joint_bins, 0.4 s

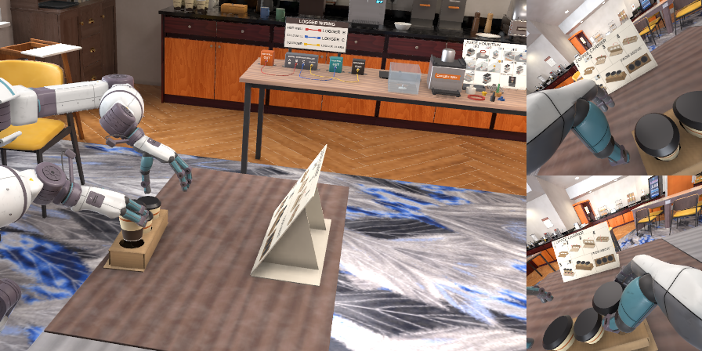R joints 132 54 -101 132 35 -47 131, 691 -4 149, 15 75 -64, 98 -20 1, 64, tips 22 15 153, 30 100 155, 6 97 154. L joints 123 67 -83 134 45 -83 79, 685 252 124, 18 4 -98, -97 -18 -19, 100, tips 22 2 153, 30 -118 154, 5 -119 155. Torso joints 275. Base. Camera 1419 -1410 921, -23 90 -38, 96 27 6

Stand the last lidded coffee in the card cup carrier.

109 128 124 126 101 131 137 105 128 128 128 128 128 128 128 128 128 129 128 128 128 129 128 128 214 128 128 128 128 128 128 128 128 128 127 128 128 128
